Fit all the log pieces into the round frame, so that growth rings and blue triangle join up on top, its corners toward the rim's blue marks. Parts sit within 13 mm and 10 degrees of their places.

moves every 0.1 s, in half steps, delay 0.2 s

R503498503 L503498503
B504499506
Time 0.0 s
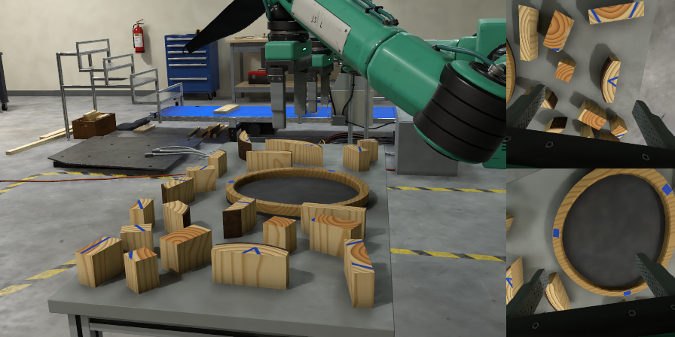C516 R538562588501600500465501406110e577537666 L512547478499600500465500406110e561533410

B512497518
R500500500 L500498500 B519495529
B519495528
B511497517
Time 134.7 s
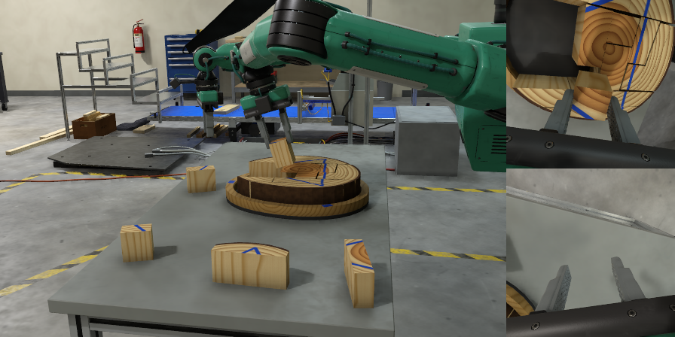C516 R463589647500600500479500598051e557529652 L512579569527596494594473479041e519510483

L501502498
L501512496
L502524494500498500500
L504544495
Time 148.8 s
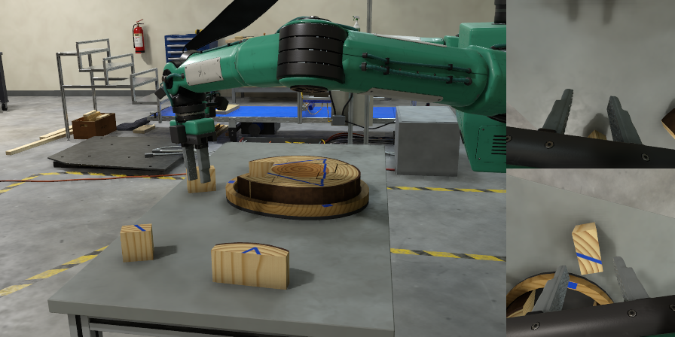C516 R461589596500600500480500598056e550529626 L464588527506599492556490418043e521519463

L428498399509542505500e505522478
L432496406507538504500e502522488
L442498419506532502500e496520502
L457498439505526504500
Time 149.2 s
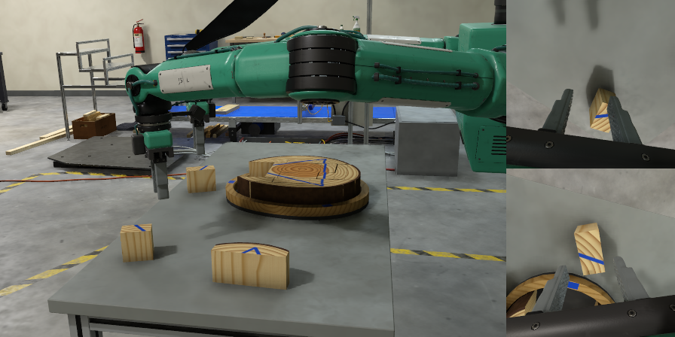C516 R461589595500600500480500598056e550529626 L448588505502600497528497404043e524523455

L473498460503518503500
L488496483
hold
L503496503
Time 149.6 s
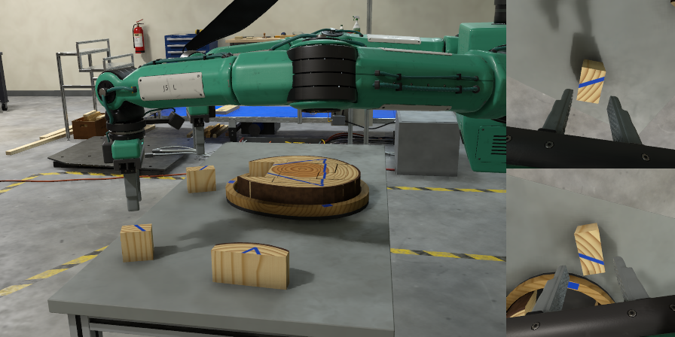C516 R461589595500600500480500598056e550529626 L439588493501600500512500401043e524526454

hold
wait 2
R505498504 L505496504
hold
hold
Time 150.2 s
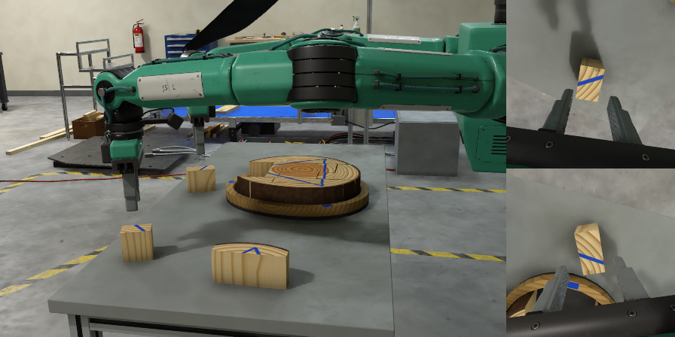C516 R461589595500600500480500598056e550529626 L439588493500600500512500401043e524526454

hold
R507514501
R507530498498500499500
R506542499
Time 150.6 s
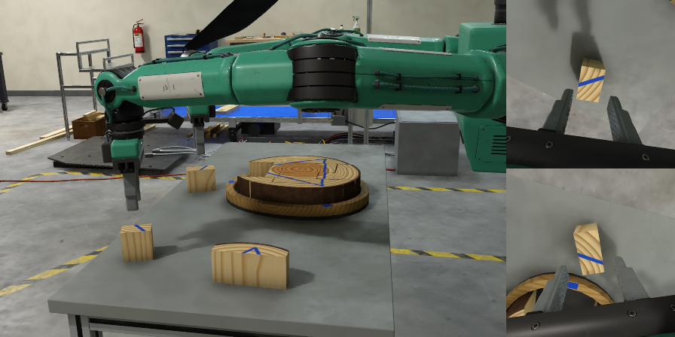C516 R461589596500600500480500598056e550529626 L439588494500600500512500401043e524526454

R504544501
R504542501
R506534502
R504524501
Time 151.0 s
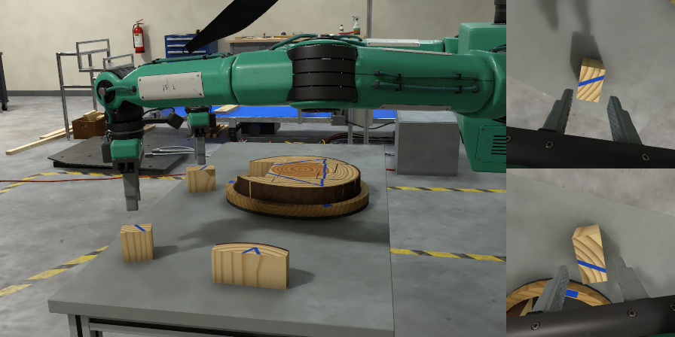C516 R461597595500600499480501598056e550533626 L439588494500600500512500401043e524526454

R504514501
R504506501
R506500502
hold
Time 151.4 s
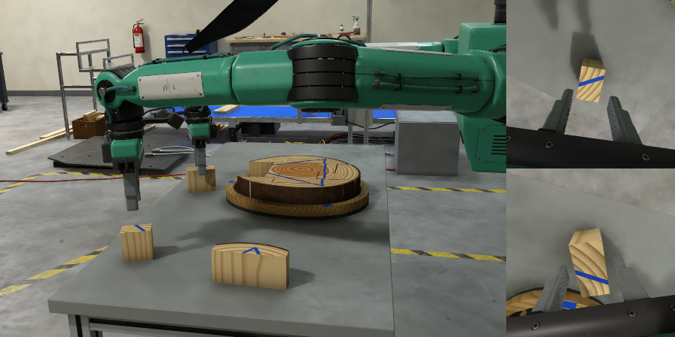C516 R461603595500600499480501598056e550537625 L439588494500600500512500401043e524526454

hold
R504498501500502500460
R504498501500502500460
R504498501500500500460
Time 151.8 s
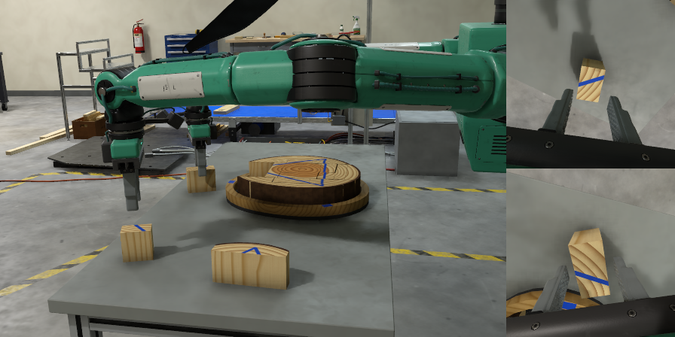C516 R461604595500600499480501598056e550537626 L439588494500600500512500401043e524526454

hold
hold
hold
R504498501500500500460
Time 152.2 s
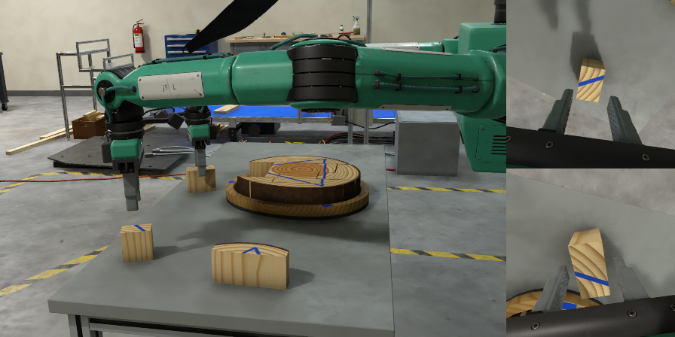C516 R461604595501600500480501598056e550537625 L439588494500600500512500401043e524526454

R504498501500500500490
R506494502500500500490
R506478502500500500490
R506456502499496502500
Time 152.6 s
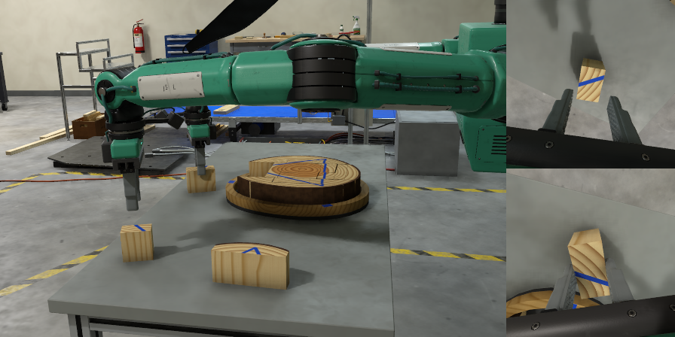C516 R461604595501600500480501598036e550537625 L439588494500600500512500401043e524526454

R511426496496480499500
R520408491490460497500
R546412476487438494500
R574432460485424490500
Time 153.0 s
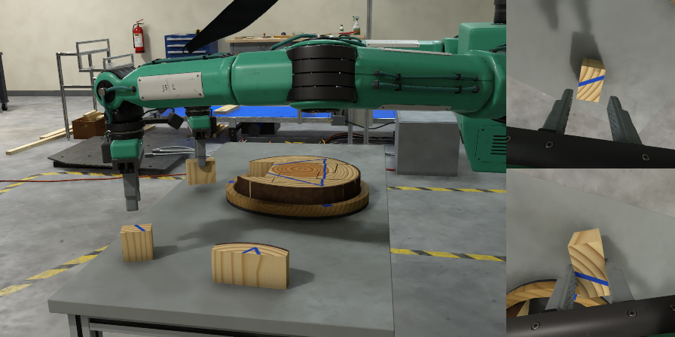C516 R462596595501600498474502597036e550533627 L439588494500600500512500401043e524526454

R596458449485416487500
R603482447484418485500
R600494450488422483500
R592498454493430484500
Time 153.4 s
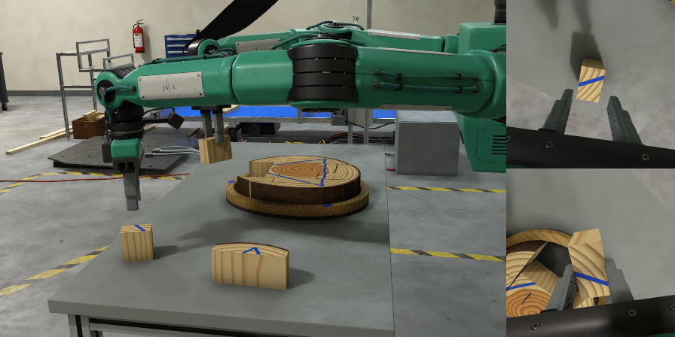C516 R475581587509599491431513571036e553525637 L440588494500600500512500401043e524526454

R572498466495446488500
R554498475495460491500
R530498488498478493500
hold
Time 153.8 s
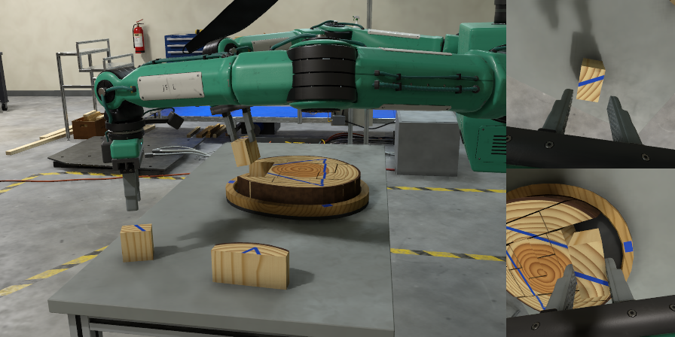C516 R493581578523597493408524529036e554525640 L439588494500600500512500401043e524526454

R503500500
hold
hold
hold
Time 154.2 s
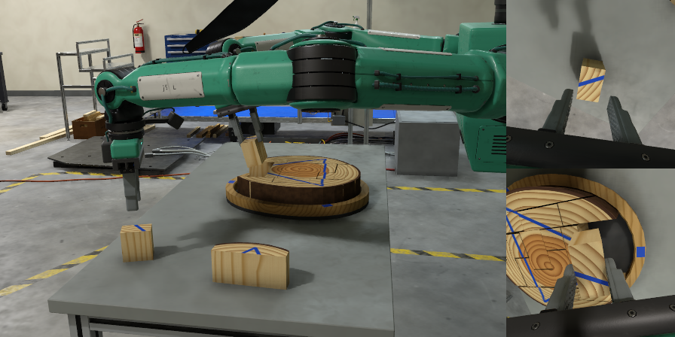C516 R496581576527596494406528520036e553525640 L439588494500600500512500401043e524526454

R504506501498502499500 L502512501500502503513
R507518501498504499500 L502530501
R506538499e498520499 L502544501
R504556501e495524493 L503546503
R503562500e497534495 L503540503
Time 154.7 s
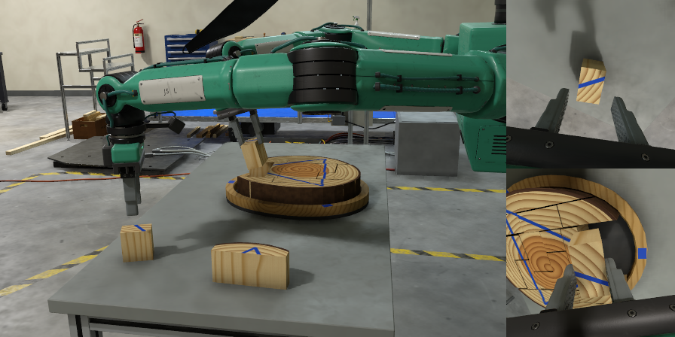C516 R496583576528596493406528521036e553527640 L439591494499600500511500401056e524527453

R504556501e495536493 L504534501
R504540498e496526492 L503522500
R505528497 L504514501
R505514497 L503504500
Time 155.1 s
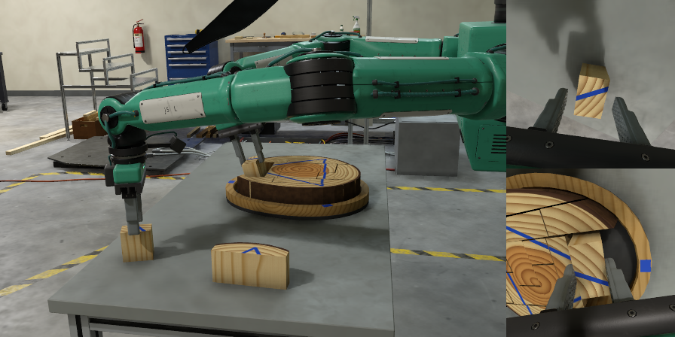C516 R496595576528596493407529522036e553532640 L439600494499600500511500401056e523531454

R505510497
R504506498
R504506501 L503496503
R503504503
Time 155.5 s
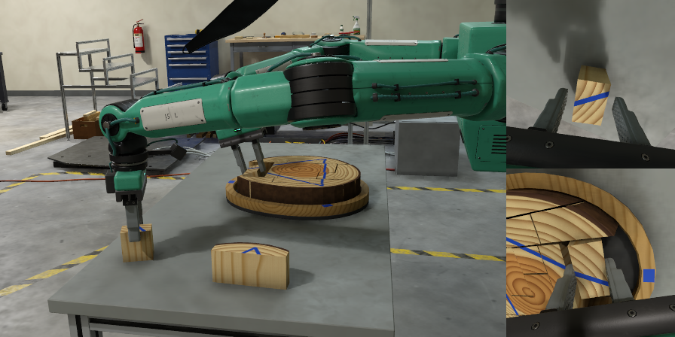C516 R497599575528596493407528522036e553534640 L439603494499600500511500401056e523532454

hold
hold
hold
R503498500500500500514 L502498501500500500460
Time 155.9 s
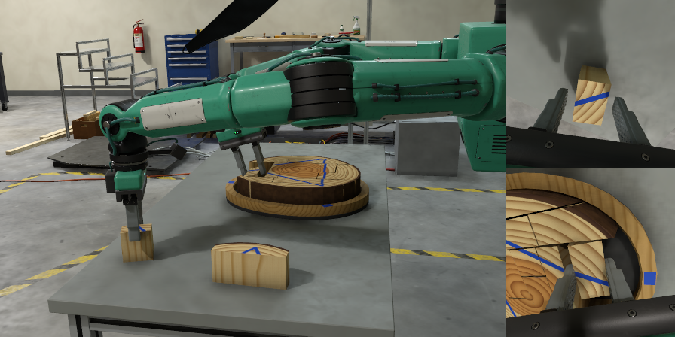C516 R497601575528596494407528522036e552535639 L439603494499600500511500401056e523532454

L503498500500500500460
L504496501500500500460
R503498503 L504496501500500500464
hold
hold
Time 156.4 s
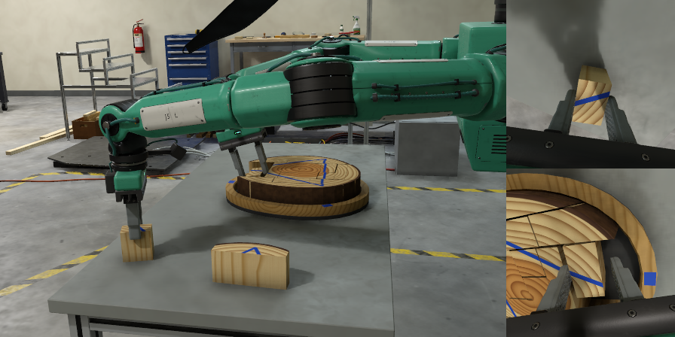C516 R497601575528596494407529522050e552535639 L439603494499600500511500401035e523532454

R503488500 L502486501
R503466500 L502466501
R503434505500500503500 L505436507500508500500
R505400512501500506500 L510408513503522500500e505462504
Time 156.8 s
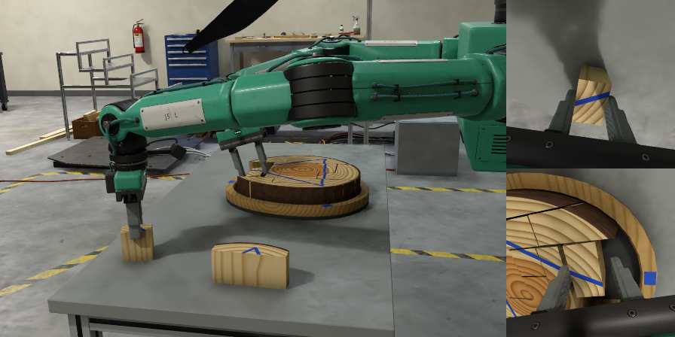C516 R497600575528596494407529522050e552535639 L439602494500600500511500401035e523532454

R511388534501500508500 L524400537506538499500
R521398569502500510500 L544418572507550501500
R527428602501500511500 L558450602508556499500
R532462625501500511500 L565476616508560496500e492490522
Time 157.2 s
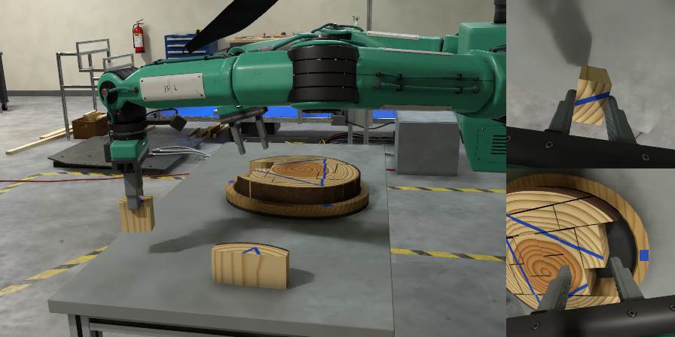C516 R498582578524597494406525522050e555525644 L441586497500600502497502400035e525525453

R535490634502500510500 L569492618508560496500e486498530
R536500636502500510500 L570496617508558496500e484502536
R536498633504500511500e571494597 L570498614508558494500e482506544
R536496633504500511500e576496591 L571498615508560494500e478506555
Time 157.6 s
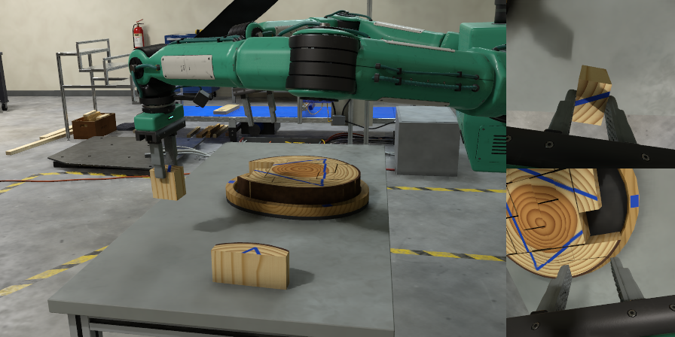C516 R504573602516599496404517522050e566519666 L454580519503600507456508411035e524522455

R536498636504500511500e580502586 L573498616508560494500e475504565
R538500637502500510500e583508581 L571496615506558492500e476504573
R537498629502500510500 L570496614505558491500e477506582
R533498618502500510500 L571498612504558493500e478508590
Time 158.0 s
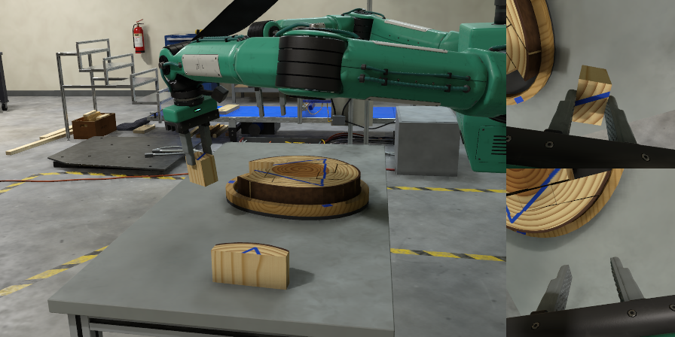C516 R511573629508600498403508522050e582518686 L468580543511599509423514438035e520522465

R527498597504500508500 L569498611504558493500e482510594
R520498573 L571498610504558493500e485510604
R513498544503500503500 L566498606502556491500e492510605
R506498518502500501500 L559498595502552491500e496510606
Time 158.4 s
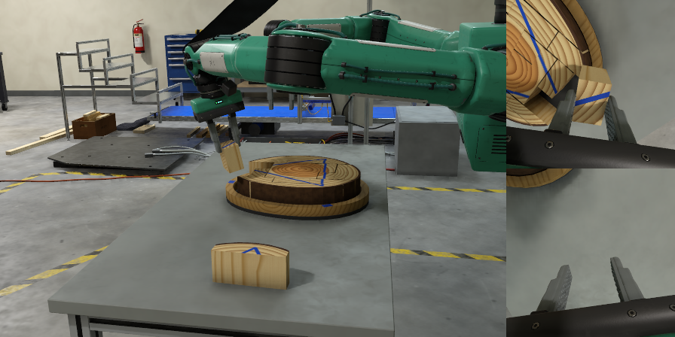C516 R518573654501600499403501523050e600519699 L483579567520598505405520475035e517523482

L552498579501544493500
L538498557501532496500
L523496535500520497500
L511498515
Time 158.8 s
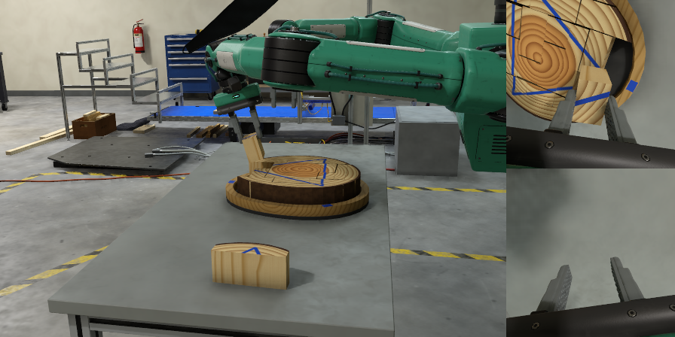C516 R519573660500600500403500522050e603520702 L495580587526596497404526512035e516525502

hold
L501498496502500501500
hold
hold
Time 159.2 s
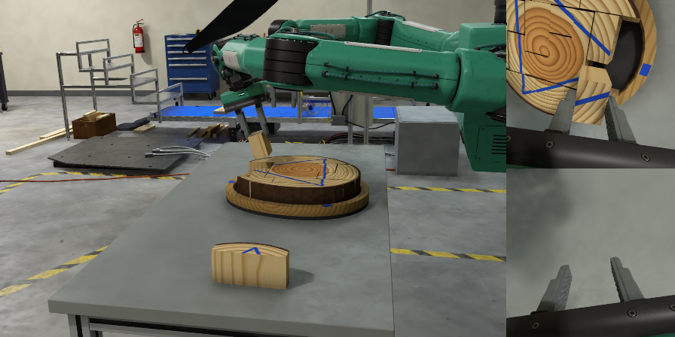C516 R519573660500600500403500522050e603520702 L499580592527596494406528520035e516525508

hold
hold
R501498496 L501500493
R499498494
hold
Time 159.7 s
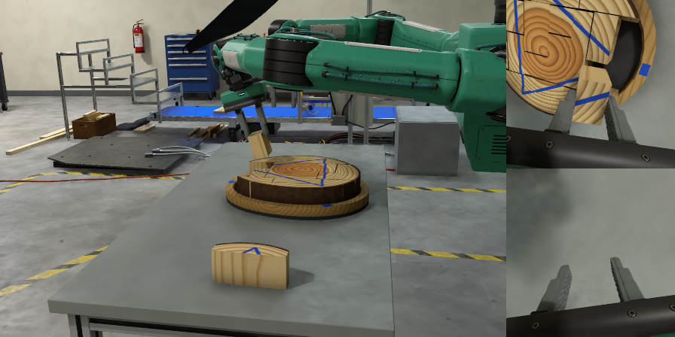C516 R519573660500600500403500523050e603520702 L498579592527596494406527520035e516525507

hold
hold
L504508501
L507520501501500498500
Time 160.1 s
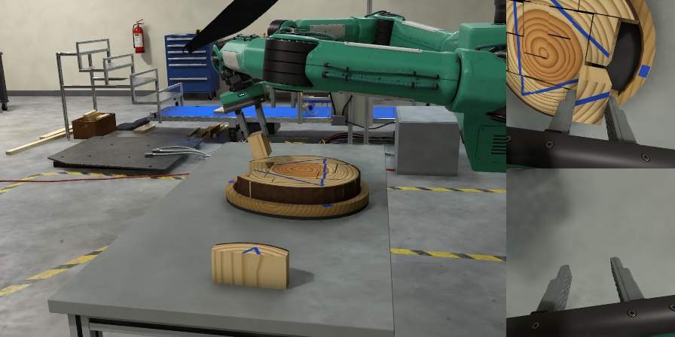C516 R519573660500600500403500523050e603520701 L498580592527596494406527520035e516525507

L506542499
L503556497e497530503
L501562498e499530504
L501554498e499526507
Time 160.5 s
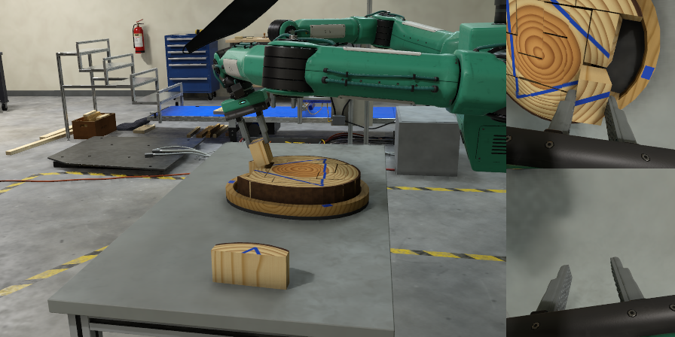C516 R519573660500600500403500523050e603520701 L499586592527596495406528520035e516528507

L503542497
L503528497
R501496498 L503516497
L503510497
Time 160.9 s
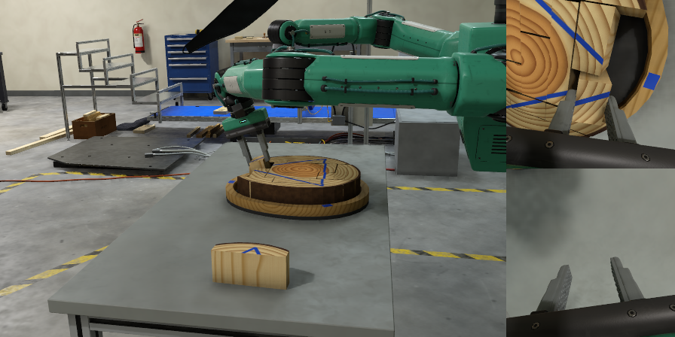C516 R519573660500600500403500522050e603520701 L499597592527596495406528520035e516533507

L503508497
L503506497
L501502498
L501500498
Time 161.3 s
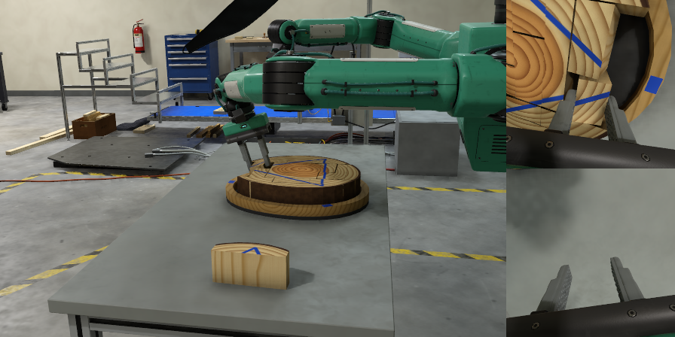C516 R519573660500600500403500522050e603520701 L499600592527596495406528520035e515535507

hold
hold
L501500498502500501514
hold
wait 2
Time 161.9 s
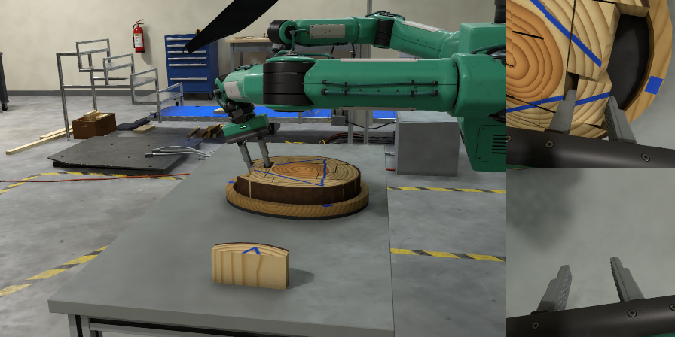C516 R519573660500600500403500523050e603520701 L499600592527596494406528520035e515535508

hold
hold
hold
hold
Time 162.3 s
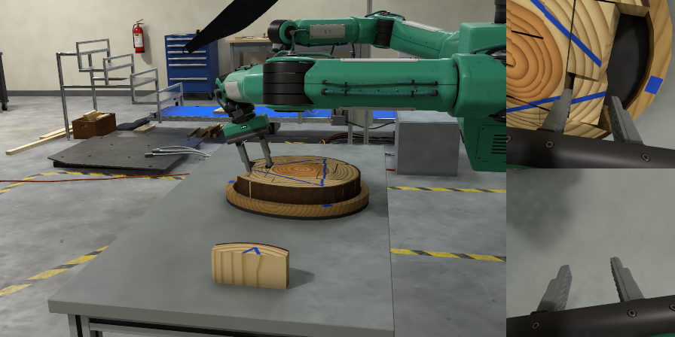C516 R519573660500600500403500523050e603520701 L499600592527596495406527520049e515535508

L503486497
L503468497
L499450479500508500500
L498440446500522503500e499464460
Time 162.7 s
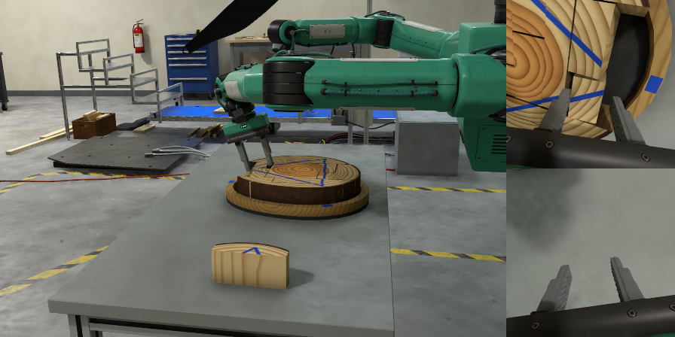C516 R519573660500600500403500522050e603520701 L499598592527596495406527520049e515535507

L494448410502534507500e498464426
L492470380504544508500e500476402
L489490365503550505500e506490389
L488498363503550505500e513494386
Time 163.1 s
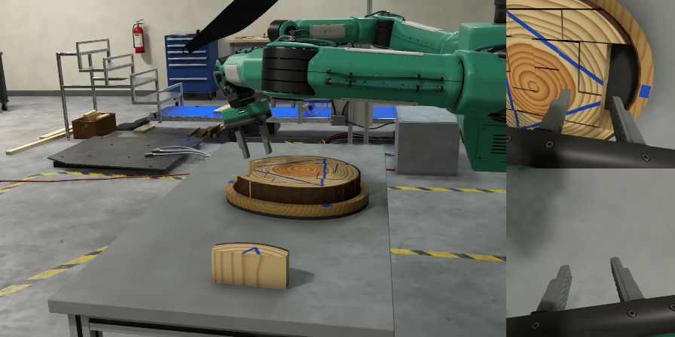C516 R519573660500600500403500522050e603520701 L498588579522597491410524537049e515528498

L488500363505550507500
L489500365505550507500
L489498365506550505500e537504383
L489500365506550505500e544502386
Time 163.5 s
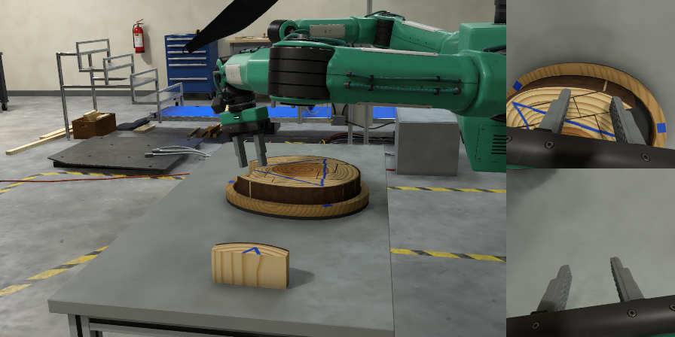C516 R519573660500600500403500523050e603520701 L495588551513598488428518567049e518527473

L491498366506550505500e552506390
L491500366507552504500e561514387
L491498366507552504500e567512397
L491498366507550504500e574514400
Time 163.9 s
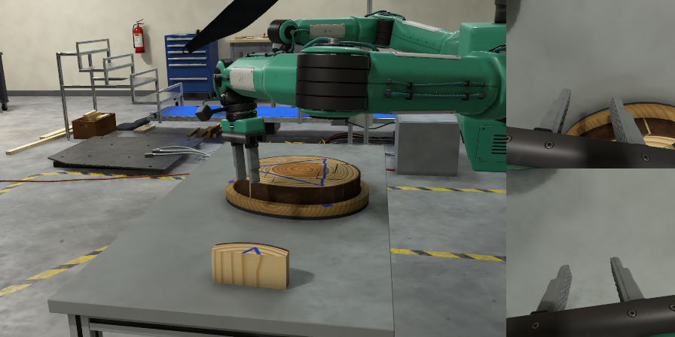C516 R519573659500600500403500523050e603520701 L492588523506599489457512589049e527527448

L493498370509550502500e576516410
L493500370510550500500e580516418
L492500374507550501500e574514432
L491498384507546501500
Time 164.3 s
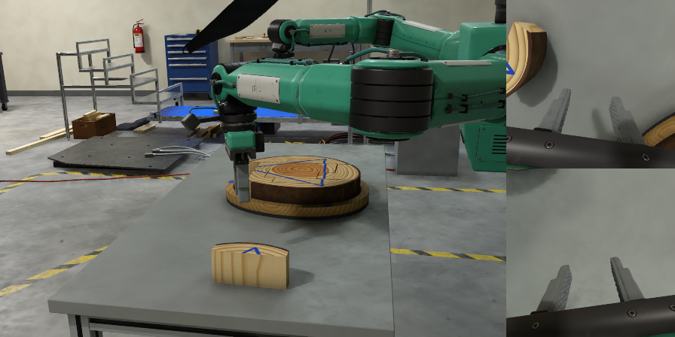C516 R519573659500600500403500523050e603520701 L490588496501600495492506600049e542530426

L495496405506538499500
L497500428504528498500
L498498455503518500500
hold
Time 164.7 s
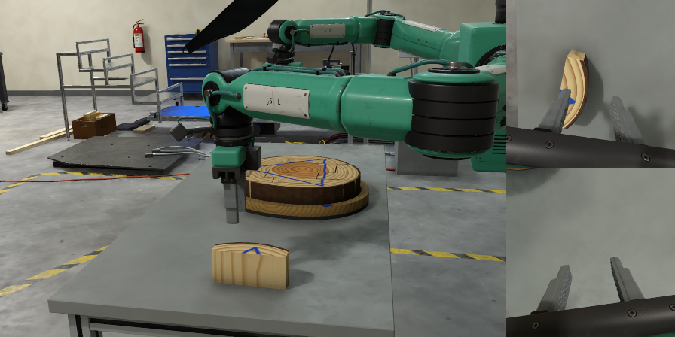C516 R519573659500600500403500523050e603520701 L488588473500600499522501598049e557533413

L503496497
hold
hold
hold
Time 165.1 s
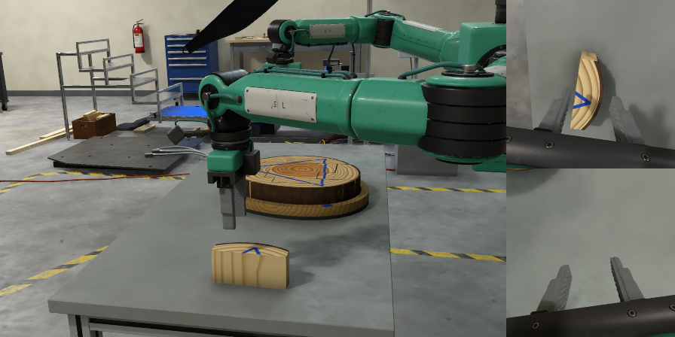C516 R519573659500600500403500523050e603520701 L488588469500600500527500596049e560534410

hold
L502498504
L503498505
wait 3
L514514496499500502515
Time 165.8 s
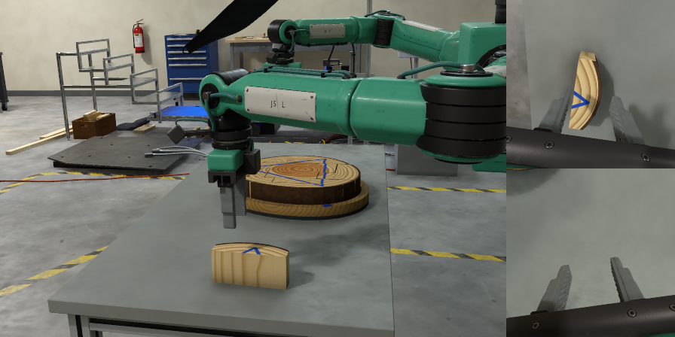C516 R519573659500600500403500522050e603520701 L488588469500600500527500596049e560534410

L525532492
L530544491499500502500
L528544492
L519542495
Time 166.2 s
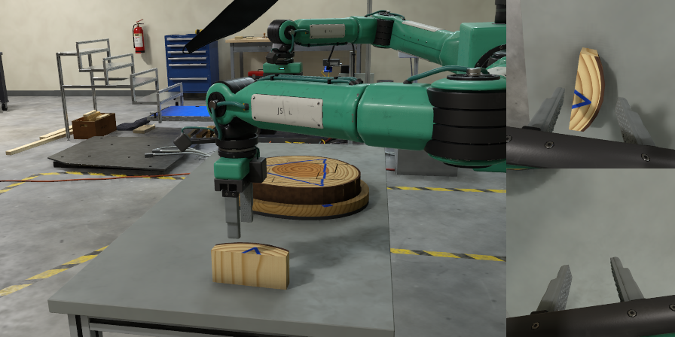C516 R519573659500600500403500522050e603520701 L491593468500600500527501596064e562535409

L514534496
L507524501
L504516501
hold
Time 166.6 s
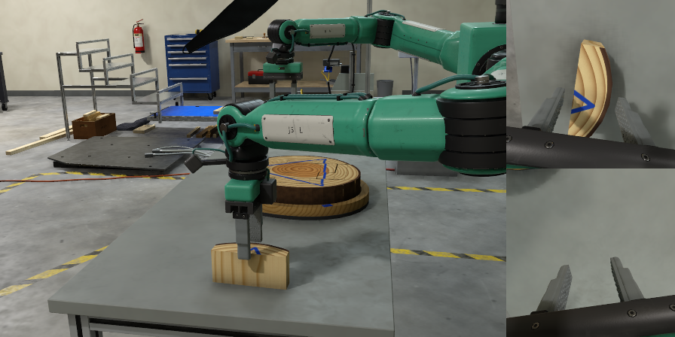C516 R519573659500600500403500523050e603520701 L494601467499600499527501596064e565537407

hold
hold
L503498500500500500460
L503498500500500500460
L502498501500500500460
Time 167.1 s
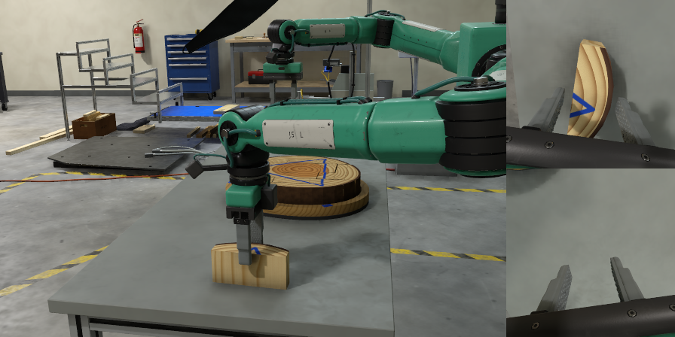C516 R519573659500600500403500522050e603520701 L494603467499600499527501596064e565538407

L502498501500500500460
L502498501500500500490
L503498500500500500490
L503486500500500500490
L502466501
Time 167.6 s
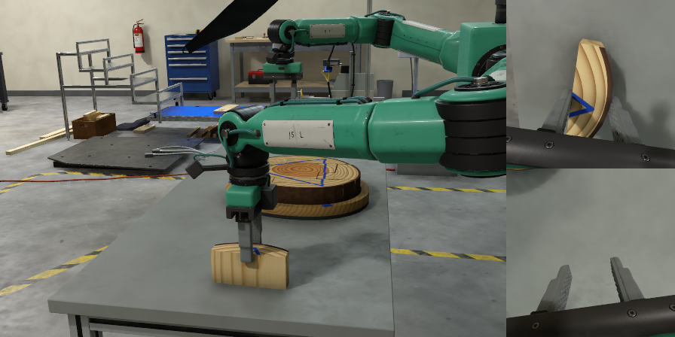C516 R519573659500600500403500522050e603520701 L494603467499600499527501596045e565538407

L501434508499494502500
L500404516496480502500e487476510
L499398543493466502500
L494416583492456501500
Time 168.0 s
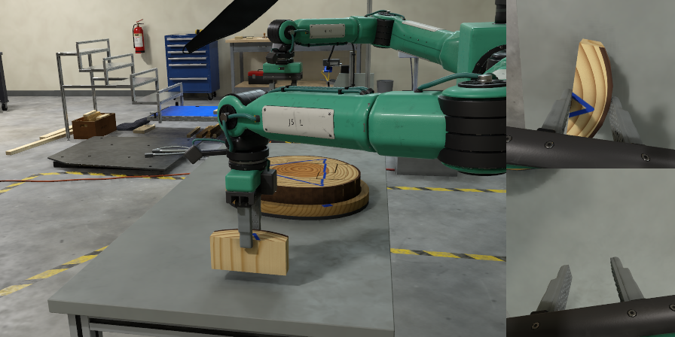C516 R519573659500600500403500523050e603520701 L494594468499600499524501597045e565537407

L492452617491452498500
L489478633491450498500
L491492635491450498500e399472595
L493496634491450498500
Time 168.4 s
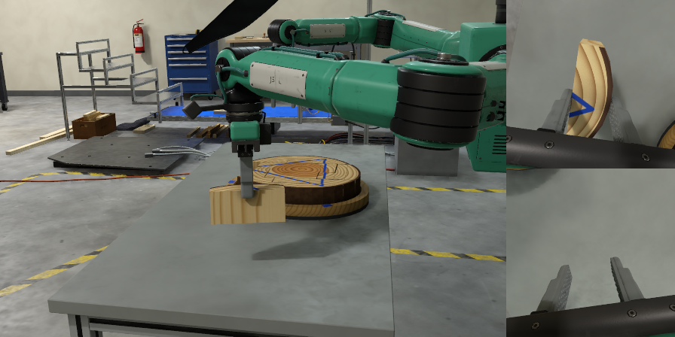C516 R519573659500600500403500523050e603520701 L493580486500600493492507599045e554531415

L493496634491448498500
L494498637491448498500
L492498636493450496500e428486619
L492498636493450496500e436484629
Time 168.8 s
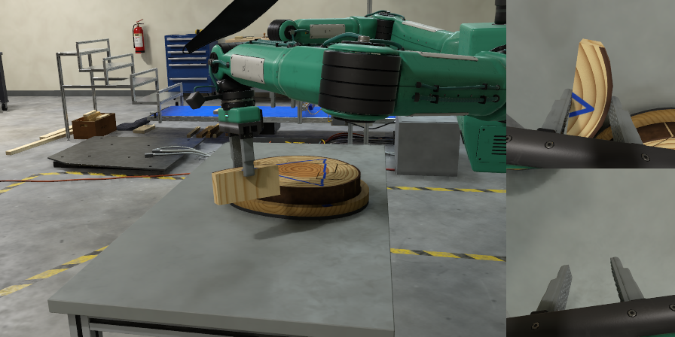C516 R519573659500600500403500522050e603520701 L491579514506599488457513589045e534526436

L493496634494450495500e447490627
L493496634494450495500e455498634
L494496637495450496500e464502636
L492498639497450495500e474506636
